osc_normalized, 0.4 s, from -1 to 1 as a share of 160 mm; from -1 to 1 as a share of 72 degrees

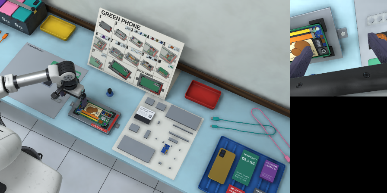R 647 77 57, 0 0 -100, -1 100 0, 104. Base. Camera -31 -568 1627, 46 20 -86, 46 -89 4

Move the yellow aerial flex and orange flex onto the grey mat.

[-0.115, -0.467, -0.026, 0.005, -0.002, -0.006, -0.89, 0.000, 0.000, 0.000]
